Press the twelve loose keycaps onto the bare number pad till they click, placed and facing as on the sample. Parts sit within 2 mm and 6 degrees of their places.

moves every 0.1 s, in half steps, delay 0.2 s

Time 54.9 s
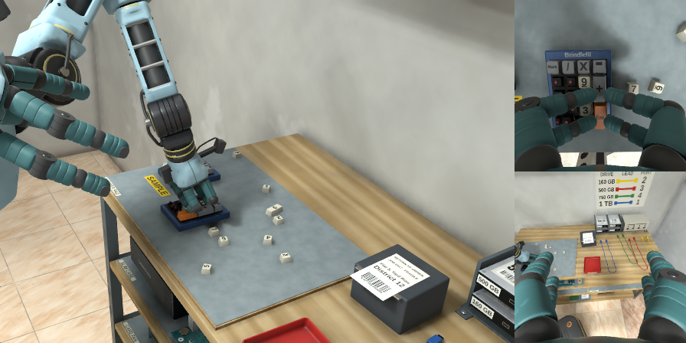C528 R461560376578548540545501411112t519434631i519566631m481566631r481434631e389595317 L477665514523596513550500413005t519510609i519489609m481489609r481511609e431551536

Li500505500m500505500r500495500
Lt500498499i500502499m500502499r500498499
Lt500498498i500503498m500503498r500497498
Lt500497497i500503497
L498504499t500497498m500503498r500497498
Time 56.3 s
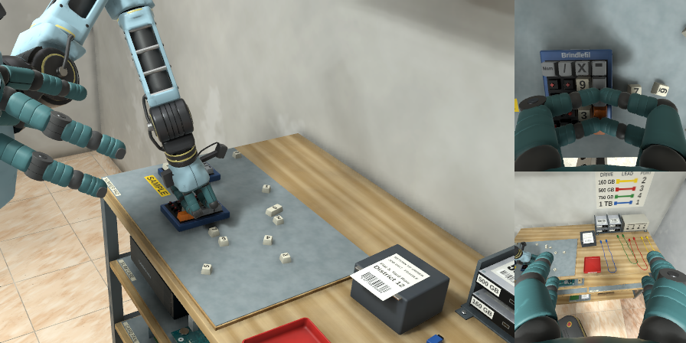C528 R461560376579547540545501411112t519434631i519566631m481566631r481434631e389595317 L478667514522597513550500413000t519506609i519493609m481494605r481506605e433553537

Lm500500504r500500504
Lr500501504
L499520502
L497512501m500499505
L497500501t500499499r500501505
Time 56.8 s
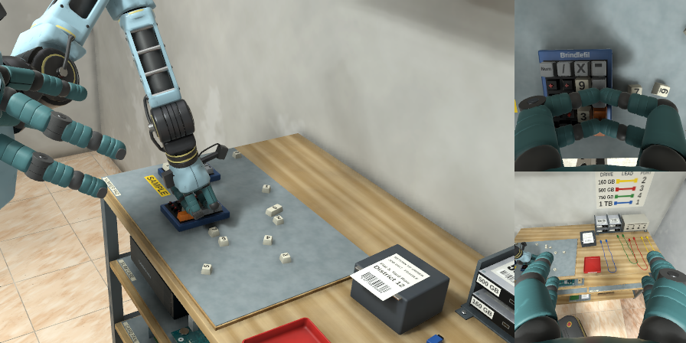C528 R461561376579547540545501411112t519434631i519566631m481566631r481434631e389595317 L478668514521597512550500413000t519506609i519493609m481494603r481506603e434553537

L500484500i500501499r500502505
L505470496t500500499
L531470483502504497500t500503500i500498500m500496503r500504503
L559478463500506500500t500508500i500493500m500492502r500508502
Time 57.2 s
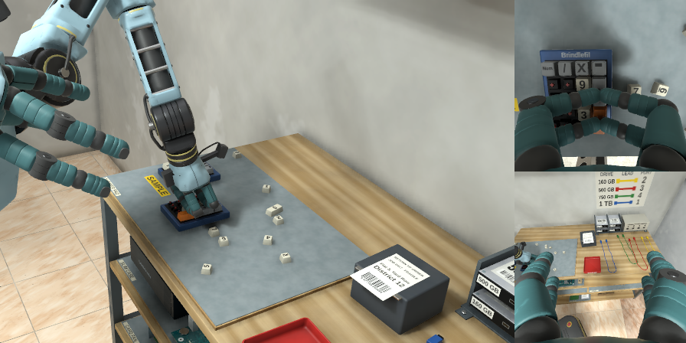C528 R462561376578548540545501411112t519434631i519566631m481566631r481434631e389595317 L478667514522597513550500413000t519506609i519493609m481493607r481507606e433552537

L595492442499510502500t500511500i500490500m500489501r500510501
L623500426498512503500r500508501
L637504417498514503500m500495500
L642504413496516502500t500501500m500499500
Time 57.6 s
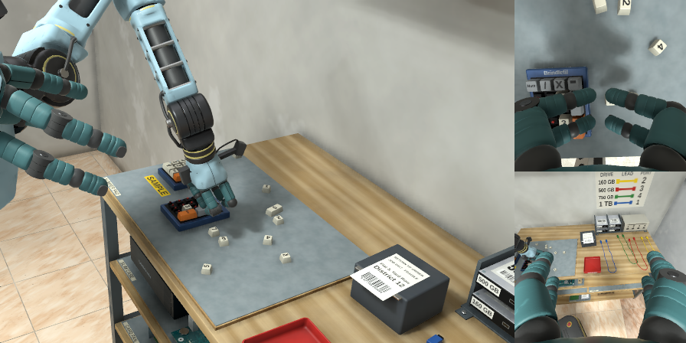C528 R461560376579548540545501411112t519434631i519566631m481566631r481434631e389595317 L489663508522597512546501411012t519515609i519486609m481485609r481515609e436554536

L639512413496516502500
L631522418496514502500r500499500
L602528436497510501500i500501500m500501500
L568528457500506500500t500499500
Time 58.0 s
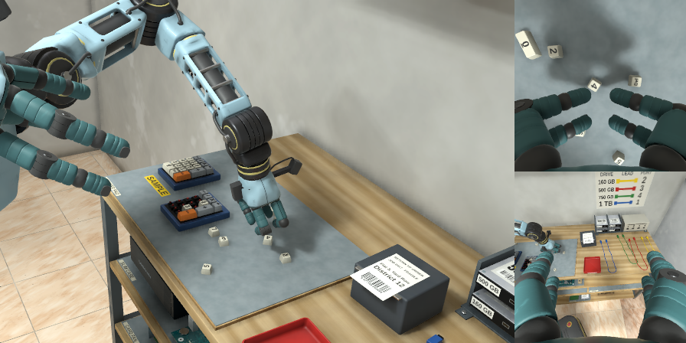C528 R462560377579548540545501411112t519434631i519566631m481566631r481434631e389595317 L514664494519598509538501407018t519517609i519483609m481483609r481518609e452575538

L535518478m500501500r500499500
hold
L502502497501502496500
hold
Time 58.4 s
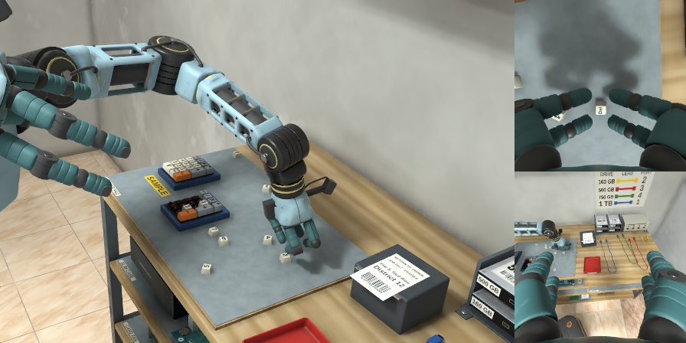C528 R462560377578548540545501411112t519434631i519566631m481566631r481434631e389595317 L526668487518598508535501406017t519516609i519484609m481483609r481517609e460598533

hold
L499510502
L501520503
L499526502
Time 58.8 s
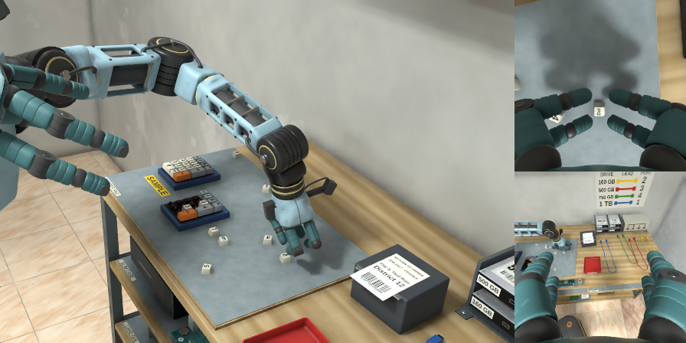C528 R461560377578548540545501411112t519434631i519566631m481566631r481434631e389595317 L526668486519598508534501406016t519516609i519484609m481484609r481516609e460598533

L499528502t500495500i500504500m500505500r500495500
L497520501
Li500505500r500495500
Lt500495500i500505500m500505500r500495500
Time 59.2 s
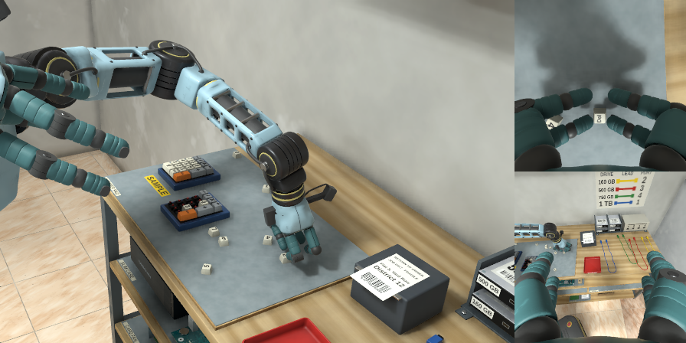C528 R461560377578548540545501411112t519434631i519566631m481566631r481434631e389595317 L526672487519598508534501406013t519514609i519485609m481485609r481515609e460600533

Lt500495500i500504500m500500501r500500501
Li500504500m500499500r500501500
Lt500495501i500504501
L497504501i500504501
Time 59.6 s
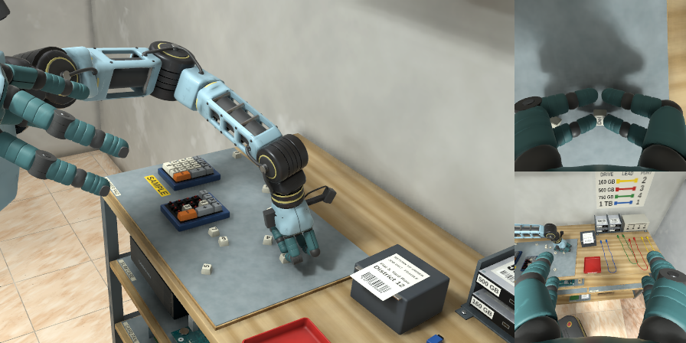C528 R461560376578548540545501411112t519434631i519566631m481566631r481434631e389595317 L526673487519598507534500406002t519508609i519490609m481488609r481512610e460600532

Lt500500499i500500499m500501500r500498500
Lt500500498i500501498m500503499r500497499
hold
Li500503498m500504498r500497498
Lt500499499i500503498r500496498
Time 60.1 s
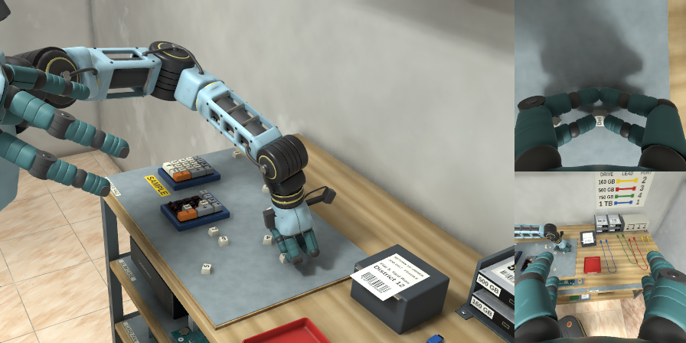C528 R461560376578548540545501411112t519434631i519566631m481566631r481434631e389595317 L526673487519598507534500406000t519506609i519492609m481488609r481511609e460600532

Li500501499m500502499r500498499
hold
L498500499
L498498499
L498492499
L497486501
L494480501500502500500t500499500r500498499
L491480503500506500500
L485482504500510500500
